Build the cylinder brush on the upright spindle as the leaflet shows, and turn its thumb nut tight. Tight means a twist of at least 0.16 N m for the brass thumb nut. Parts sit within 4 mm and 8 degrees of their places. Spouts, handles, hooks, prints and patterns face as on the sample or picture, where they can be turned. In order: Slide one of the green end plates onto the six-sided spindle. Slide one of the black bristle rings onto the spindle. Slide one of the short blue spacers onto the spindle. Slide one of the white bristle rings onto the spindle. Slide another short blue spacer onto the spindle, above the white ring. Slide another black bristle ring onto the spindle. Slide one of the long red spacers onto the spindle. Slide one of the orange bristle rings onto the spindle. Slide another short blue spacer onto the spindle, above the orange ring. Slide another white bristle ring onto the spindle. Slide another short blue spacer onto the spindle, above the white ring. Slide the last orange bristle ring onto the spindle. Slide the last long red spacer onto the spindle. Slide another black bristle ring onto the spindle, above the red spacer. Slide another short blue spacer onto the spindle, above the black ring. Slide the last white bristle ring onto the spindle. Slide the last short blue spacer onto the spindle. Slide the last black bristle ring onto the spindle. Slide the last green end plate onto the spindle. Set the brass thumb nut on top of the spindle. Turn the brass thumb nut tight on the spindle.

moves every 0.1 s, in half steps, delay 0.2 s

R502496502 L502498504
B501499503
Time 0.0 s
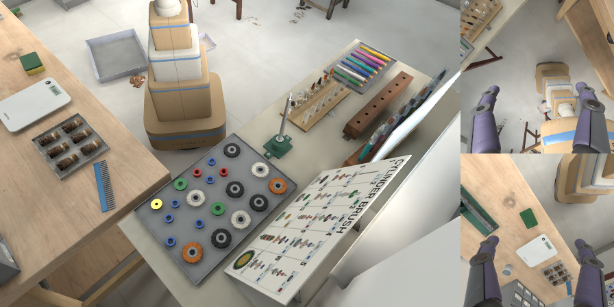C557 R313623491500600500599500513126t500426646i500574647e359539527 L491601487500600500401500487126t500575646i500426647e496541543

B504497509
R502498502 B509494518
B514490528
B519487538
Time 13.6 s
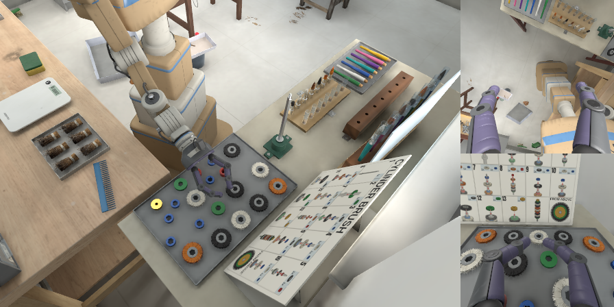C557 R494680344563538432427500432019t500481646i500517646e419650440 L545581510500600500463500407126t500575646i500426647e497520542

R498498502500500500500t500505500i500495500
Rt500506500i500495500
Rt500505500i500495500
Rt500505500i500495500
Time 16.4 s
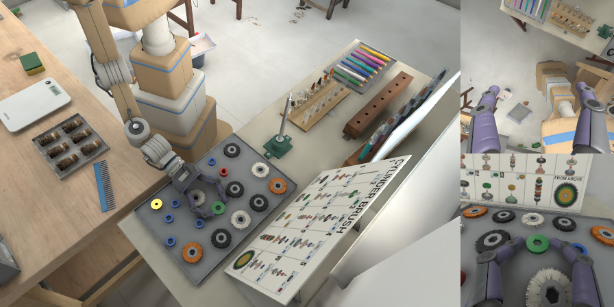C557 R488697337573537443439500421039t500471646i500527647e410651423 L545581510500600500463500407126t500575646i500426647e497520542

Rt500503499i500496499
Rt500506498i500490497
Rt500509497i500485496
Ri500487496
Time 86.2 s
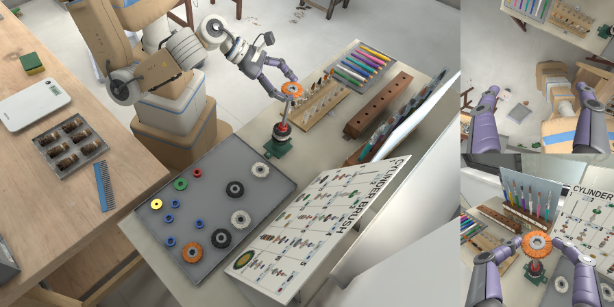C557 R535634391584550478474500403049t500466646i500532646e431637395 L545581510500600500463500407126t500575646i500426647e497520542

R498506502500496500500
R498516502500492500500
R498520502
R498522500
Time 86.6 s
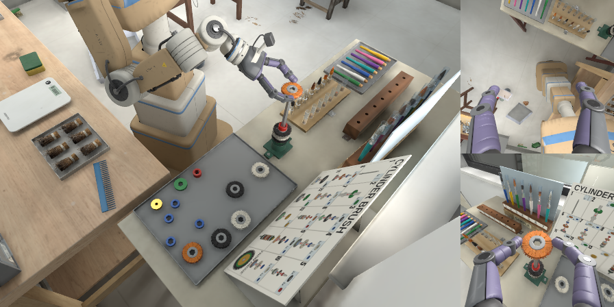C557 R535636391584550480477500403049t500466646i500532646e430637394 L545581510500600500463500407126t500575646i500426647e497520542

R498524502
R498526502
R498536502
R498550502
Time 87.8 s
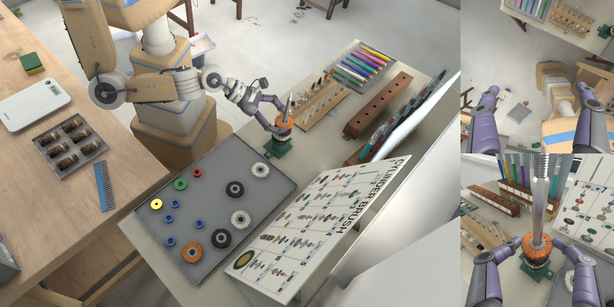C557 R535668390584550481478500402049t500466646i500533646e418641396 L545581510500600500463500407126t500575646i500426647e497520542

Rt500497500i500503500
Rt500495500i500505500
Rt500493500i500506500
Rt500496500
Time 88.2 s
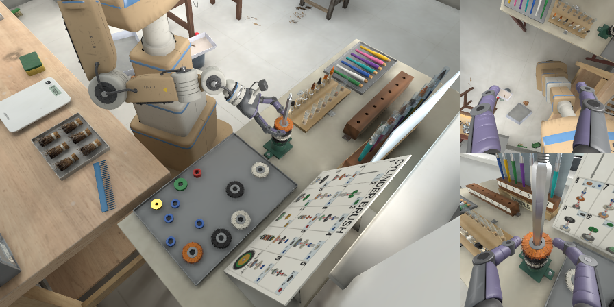C557 R535669390584550481478500402056t500463646i500536647e418641396 L545581510500600500463500407126t500575646i500426647e497520542

hold
Ri500501500
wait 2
R478492507
R455488512t500506500i500494500
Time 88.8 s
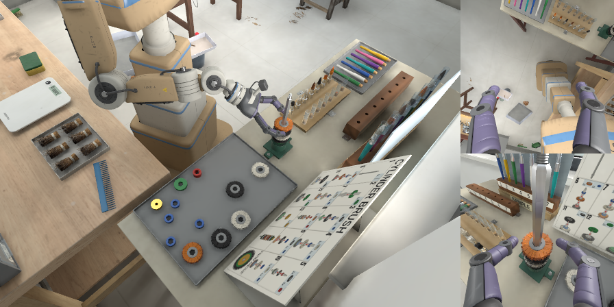C557 R535669390584550481478500402064t500459646i500540647e418641396 L545581510500600500463500407126t500575646i500426647e497520542

R430486505500504500500t500512500i500488500
R418488490500508500500t500512500i500488500e431494485
R415500466500516500500t500511500i500489500e429490487
R423510442500524498500t500504499i500494499e438490493
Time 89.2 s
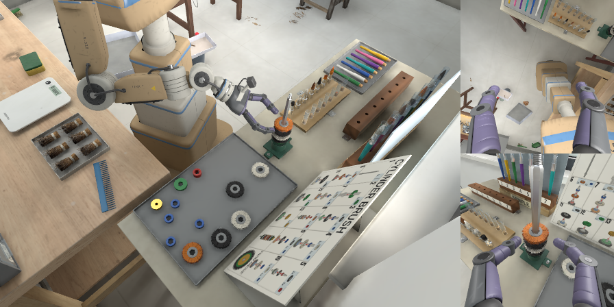C557 R523667391584550479475500403045t500469646i500531647e406641394 L545581510500600500463500407126t500575646i500426647e497520542

R427514431498528498500t500503500i500496500e444490497
R429514429498528500500t500503499i500495499
R427516427498528500500t500499500i500500501
R427520429500528500500t500503499i500495499
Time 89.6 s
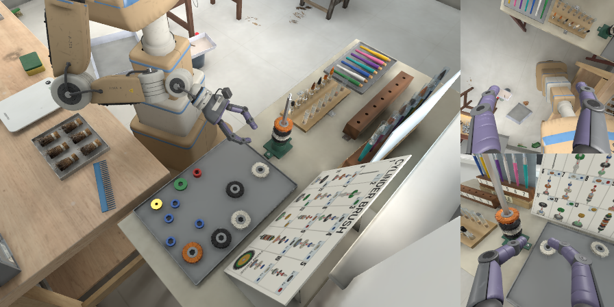C557 R507669377579550464459500409033t500475646i500524646e393638393 L545581510500600500463500407126t500575646i500426647e497520542

R427522433500528500500t500500501i500501500
R425522432498530500500e466492506
R425524434498528500500
R425526434498528500500
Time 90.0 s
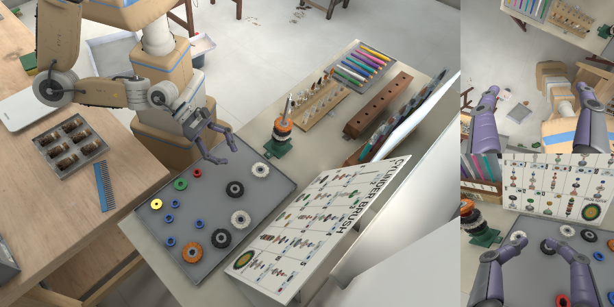C557 R492674362571550450442500419031t500476646i500523646e384636393 L545581510500600500463500407126t500575646i500426647e497520542

R425530434498528500500
R425530438498528500500
R423530438500528500500e482496507
R425528438500528500500e486496505
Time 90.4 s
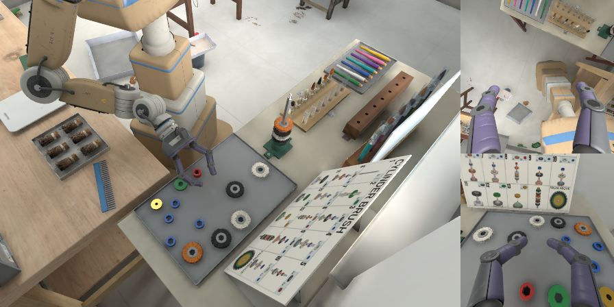C557 R476681347560549437427500431032t500476646i500524646e378634396 L545581510500600500463500407126t500575646i500426647e497520542

R427530439498526500500e492500506
R429530443498526500500e496504510
R440524455500522500500e500504506
R455514468500516500500
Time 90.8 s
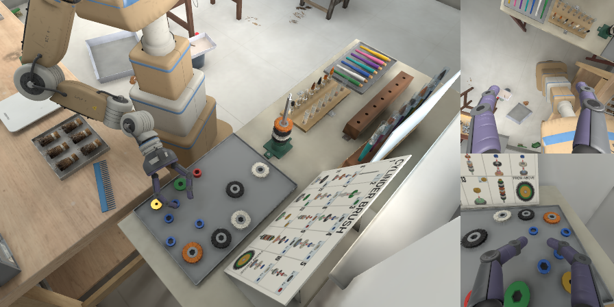C557 R460688334547549426416500446032t500476646i500524646e375634397 L545581510500600500463500407126t500575646i500426647e497520542

R475508483
hold
R500496502500502500500
hold
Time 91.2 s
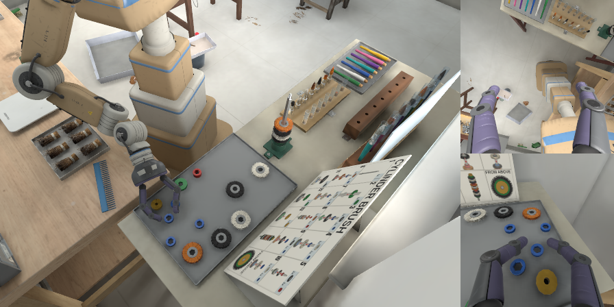C557 R454691329542549423412500452032t500476646i500524646e374634397 L545581510500600500463500407126t500575646i500426647e497520542

hold
hold
hold
R498512502
R498528502498500500500
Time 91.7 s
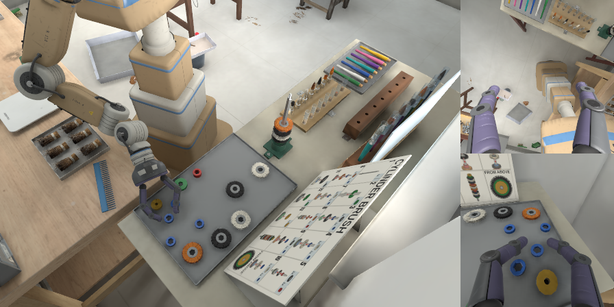C557 R454690329541549423412500453032t500476646i500524646e375634397 L545581510500600500463500407126t500575646i500426647e497520542

R498530502
R500522502
R498512504
hold
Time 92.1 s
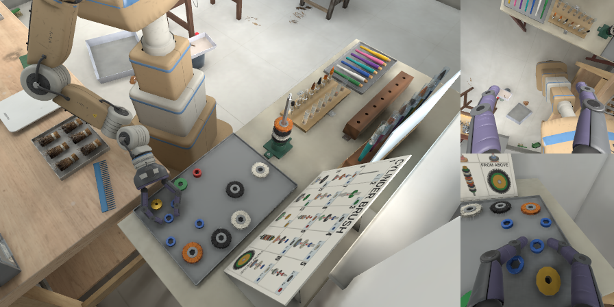C557 R454696329541548423412500453032t500476646i500524646e377637399 L545581510500600500463500407126t500575646i500426647e497520542

hold
Rt500506499i500496500
Rt500506500
hold
R498500502t500506500i500496501
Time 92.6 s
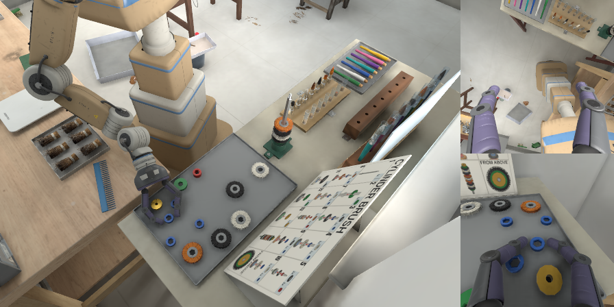C557 R454697329542548423412500453029t500477646i500523646e378637400 L545581510500600500463500407126t500575646i500426647e497520541

Rt500507499i500496500
Rt500504499i500499500
Rt500504498i500495498
Rt500507497i500490496
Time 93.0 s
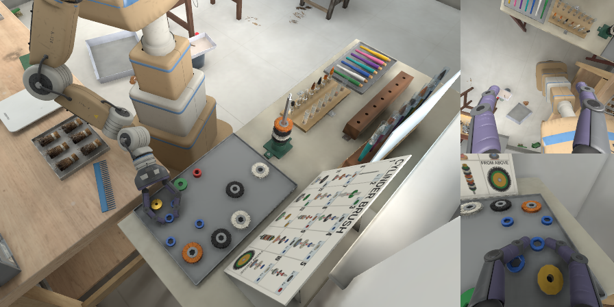C557 R455697329542548423412500453023t500481647i500520647e378637400 L545581510500600500463500407126t500575646i500426647e497520541

Rt500510496i500486495
hold
Ri500489496
hold
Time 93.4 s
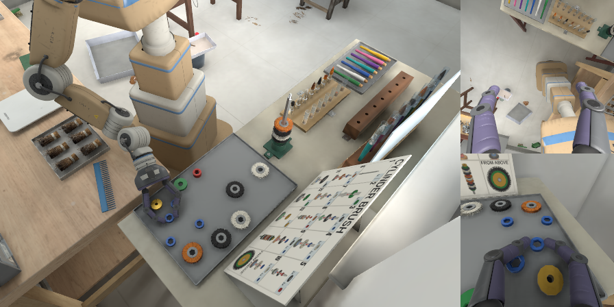C557 R455697329542548423412500453021t500481646i500518646e378637400 L545581510500600500463500407126t500575646i500426647e497520541

hold
R496492502
R496484502
R500464502t500508497i500490497
R508446506t500505499i500494499e485482481
R533438518500496500500t500504499i500496499e499488480
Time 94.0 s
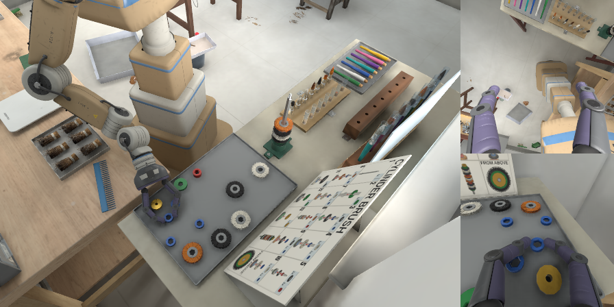C557 R454695329541548423412500453020t500481646i500519646e376636399 L545581510500600500463500407126t500575646i500426647e497520541

R561436529500492500500i500495499
R578438538500490500500i500494498
R584442540500488500500
R590442542500488500500
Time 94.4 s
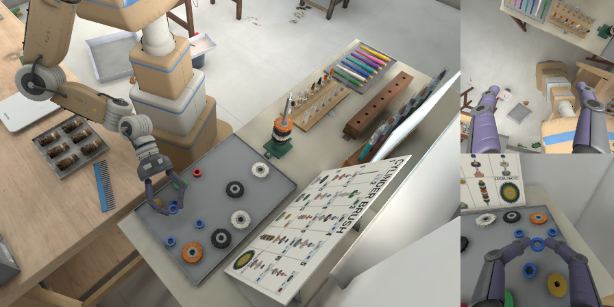C557 R463683333544549424414500450022t500481646i500520647e378635396 L545581510500600500463500407126t500575646i500426647e497520541

R590442542498488500500e560518493
R586444542498488500500e564516493
R586442544500488500500e568514495
R584442546500488498500e572514499
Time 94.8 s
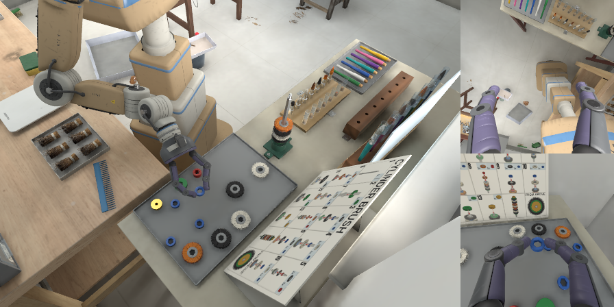C557 R482672341550548428418499443021t500481646i500519646e390639395 L545581510500600500463500407126t500575646i500426647e497520542

R582440550500488498500e576510500
R578438554500488500500
R576436556500488500500
R571434559500488500500
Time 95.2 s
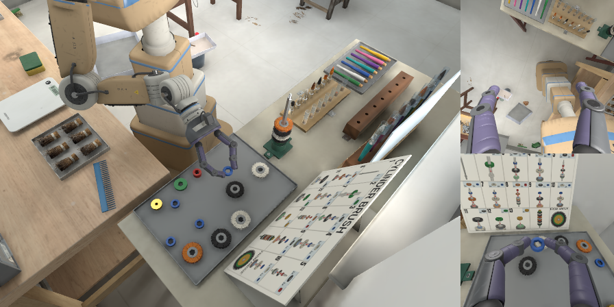C557 R499660351556548433423500436021t500481646i500519646e406641395 L545581510500600500463500407126t500575646i500426647e497520542

R567432565500486500500e594484496
R559432569500488500500e602476499
R555430571500488500500e612486541
R547438566500490500500t500505499i500493498e605514617
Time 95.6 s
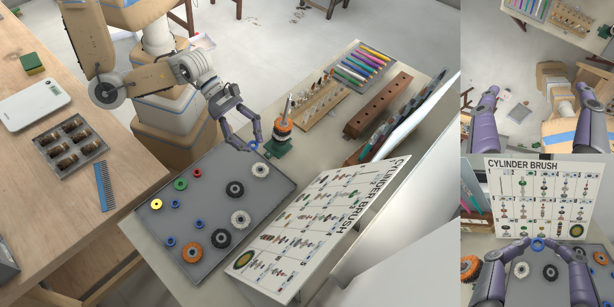C557 R514647363562548438429500429021t500481646i500519646e425639395 L545581510500600500463500407126t500575646i500426647e497520542

R539452560500492500500t500506498i500491497e587520652
R533464558500492502500t500505498i500492497e571504647
R539472564498490502500t500506498i500491497e555490615
R545484568498488502500t500504499i500494498e537486568
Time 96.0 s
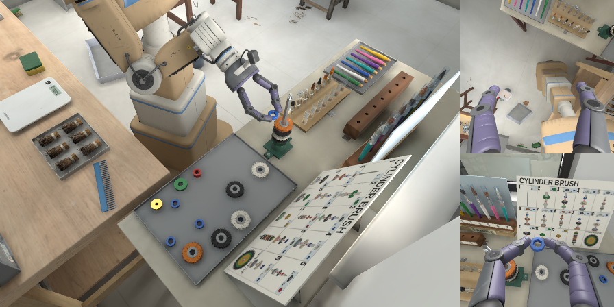C557 R525636376567548444435501424021t500482646i500519646e443640421 L545581510500600500463500407126t500575646i500426647e497520542

R541496562498490500500e519490527
R532502548500492498500e506494510
R517502527
R502498510500498500500
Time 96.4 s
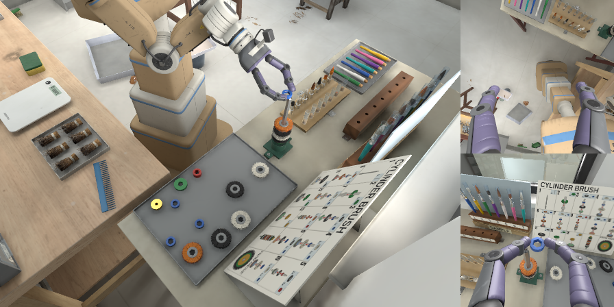C557 R534634389570549448441500419021t500481646i500519646e449638430 L545581510500600500463500407126t500575646i500426647e497520542

R496496502
hold
hold
hold
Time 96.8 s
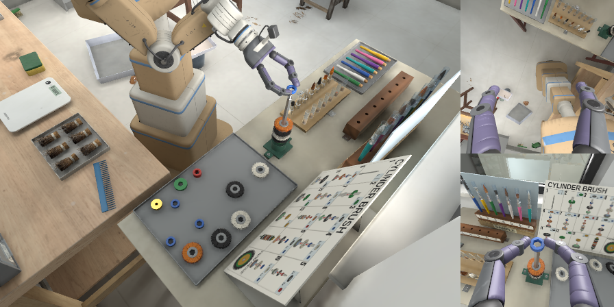C557 R535634391571549449442500418021t500481646i500519646e448638431 L545581510500600500463500407126t500575646i500426647e497520542

R496496498
hold
hold
R496498500
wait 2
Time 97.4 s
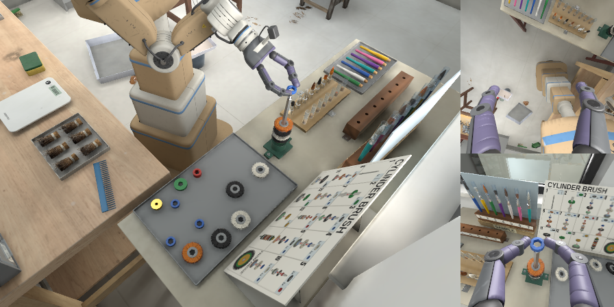C557 R535634391571549449442500418021t500481646i500519646e448638430 L545581510500600500463500407126t500575646i500426647e497520542

R498502502
R498512502500502500500
R498518500
R498522500
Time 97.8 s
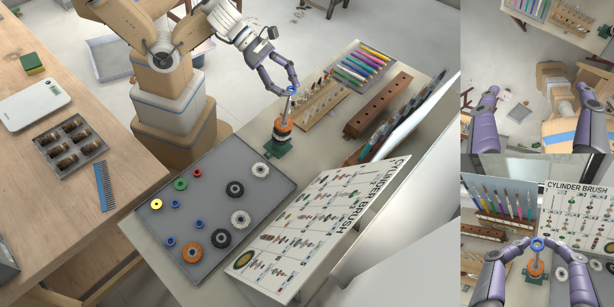C557 R535635391571549449442500419021t500481646i500519646e447639431 L545581510500600500463500407126t500575646i500426647e497520542

R496522500
R496522502
R496528502
R498536502
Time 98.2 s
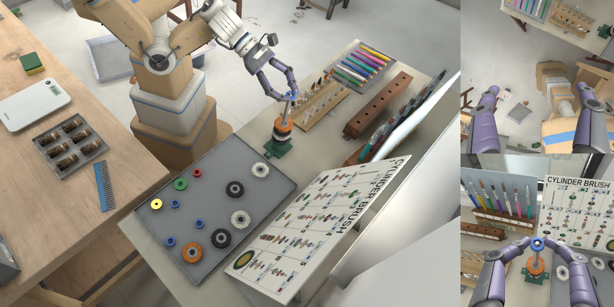C557 R535641391571549449441500419021t500481646i500519646e443641431 L545581510500600500463500407126t500575646i500426647e497520542

R498554500
R498570500e458520494
R496578500t500505498i500493498e458518494
R496572502t500506498i500492498e466514498
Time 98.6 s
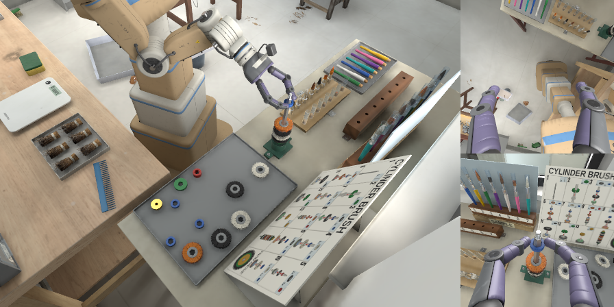C557 R535651391570549449441500419021t500481646i500519646e437645431 L545581510500600500463500407126t500575646i500426647e497520542

R496556502t500507498i500491497
R498538502t500505499i500493498
R498518502t500502499i500497499
Rt500499500i500501500
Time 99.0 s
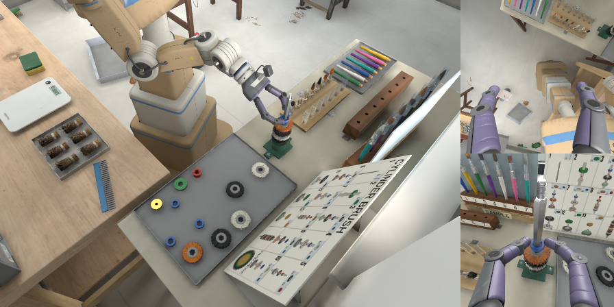C557 R535664391571549449441500419021t500482646i500519646e431647431 L545581510500600500463500407126t500575646i500426647e497520542

R498496500t500497500i500503500
Rt500495500i500504500
Ri500504500
Rt500496500i500502500
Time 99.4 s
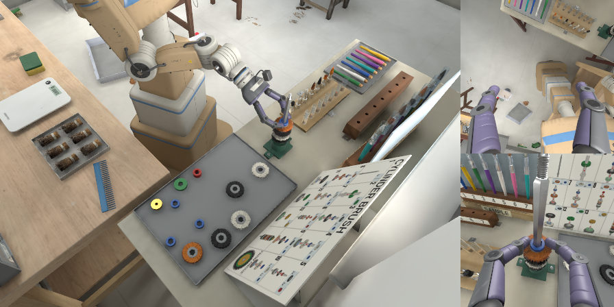C557 R535666391571549449441500419025t500479647i500521646e431647431 L545581510500600500463500407126t500575646i500426647e497520542

Rt500498500i500501500
hold
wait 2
R479492515t500499499i500502500
R457488530t500487499i500514500
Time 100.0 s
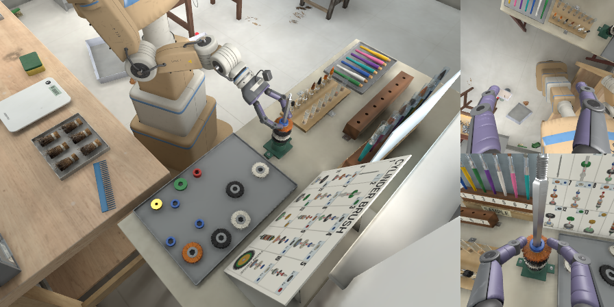C557 R535666391571549449441500419033t500475647i500524646e431647431 L545581510500600500463500407126t500575646i500426647e497520542

R434488539500502500500i500513500
R425488531500504500500
R437502481500510500500t500497500e462508496
R455516428500516500500e477506467
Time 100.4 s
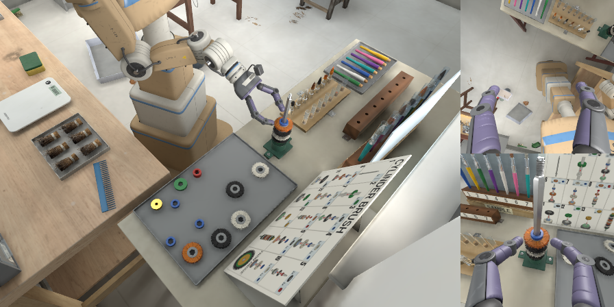C557 R526664397571549449441500419055t500463646i500535647e422650436 L545581510500600500463500407126t500575646i500426647e497520542

R467524396500520500500e488502453
R473526395500520500500e494500456
R475528395500520500500e498498456
R473532397500520502500e500496458
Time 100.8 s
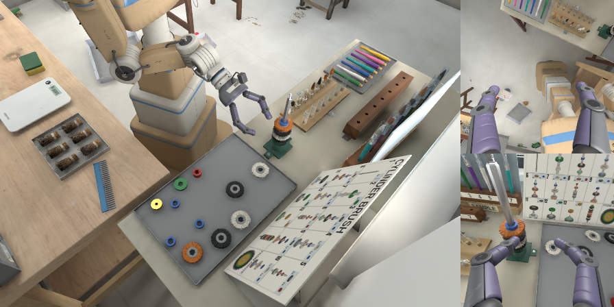C557 R517668382564549441432500426058t500462646i500537646e418650428 L545581510500600500463500407126t500575646i500426647e497520541

R473536397500518500500
R475538399500518500500
R475542399500518500500
R477540401500518500500
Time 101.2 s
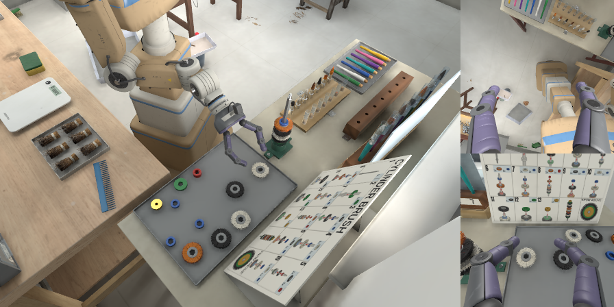C557 R511676360556549433423500436058t500462646i500537646e418649420 L545581510500600500463500407126t500575646i500426647e497520542

R476542403500518500500
R476540409500518500500
R480536423502514500500e532482461
R485526443502510500500
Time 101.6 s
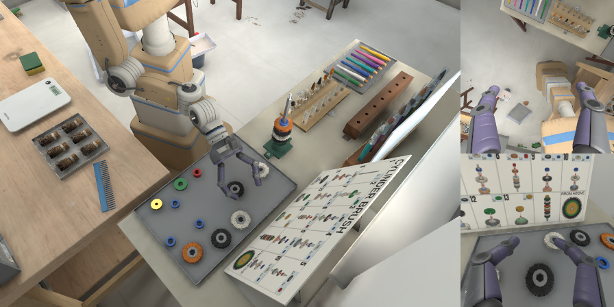C557 R507685339546549426415500447058t500462646i500537646e423647413 L545581510500600500463500407126t500575646i500426647e497520542

R491510470
hold
R498496502
hold
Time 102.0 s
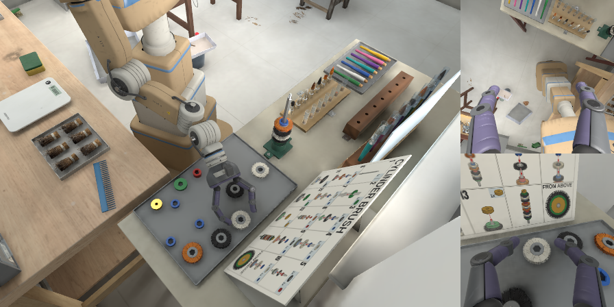C557 R504690328541550424412500452058t500462646i500537646e426645409 L545581510500600500463500407126t500575646i500426647e497520542

R498498502
R498510504
R498524504
R498528504
R500522504
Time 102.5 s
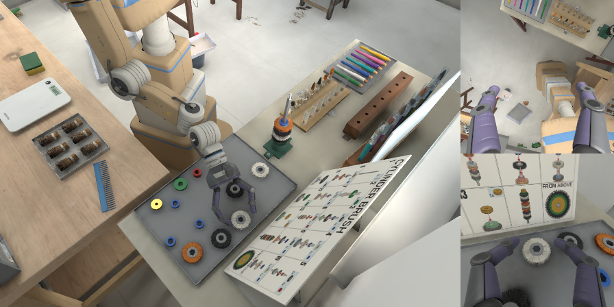C557 R504692328541550424412500452058t500462646i500537646e427645409 L545581510500600500463500407126t500575646i500426647e497520542

R500510504
hold
R498498502500502502500
Rt500505500i500495500
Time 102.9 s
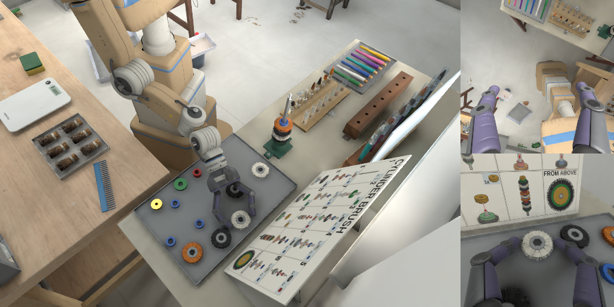C557 R504697328541550424412500452058t500462646i500537646e428644409 L545581510500600500463500407126t500575646i500426647e497520542

R498498502500500500500
hold
Rt500505500i500495500
Rt500502500i500497500
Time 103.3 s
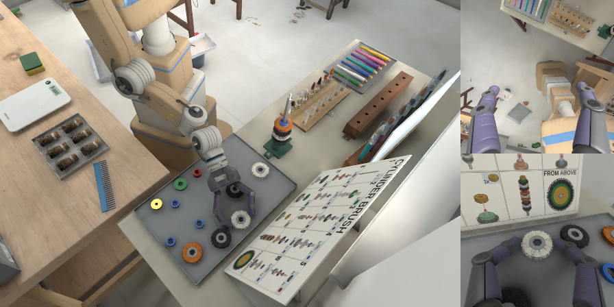C557 R504697328541550424412500453053t500465646i500535647e429644409 L545581510500600500463500407126t500575646i500426647e497520542

Rt500505499i500492499
Rt500508498i500487497
Ri500486497
Rt500509499i500485497
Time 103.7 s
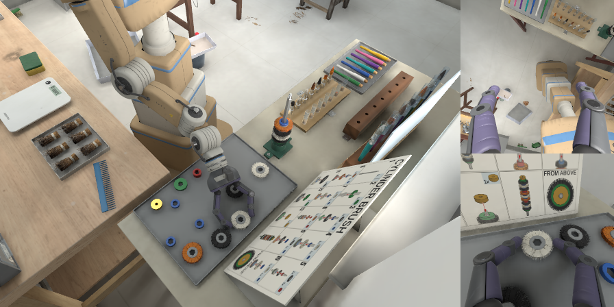C557 R504697328541550424412500453051t500467646i500534646e429644409 L545581510500600500463500407126t500575646i500426647e497520542

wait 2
R498490502
R498482502
R498464502
R500446506500498500500
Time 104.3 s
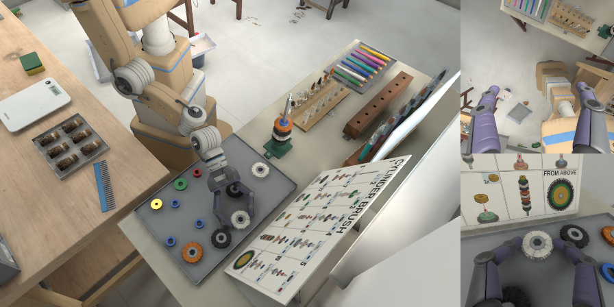C557 R504696328541550424412500453050t500467646i500533646e428644410 L545581510500600500463500407126t500575646i500426647e497520542

R511430527500492500500
R520426549498484500500e472508503
R529422565498478500500
R533424570500474500500
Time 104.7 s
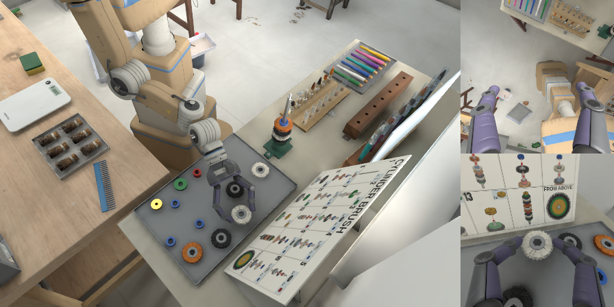C557 R506685332544550426414500449050t500467646i500533646e423646411 L545581510500600500463500407126t500575646i500426647e497520542

R535424574500472500500
R533424572500472500500
R533422570500474500500e496500496
R531420567500474500500e502498492
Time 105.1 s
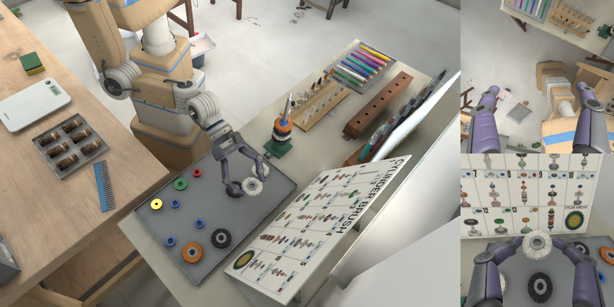C557 R513670346557550435425499434050t500467646i500533646e419647412 L545581510500600500463500407126t500575646i500426647e497520542

R531418565500474498500e510498494
R531414565500472498500
R529412561500472500500
R527414559500472500500
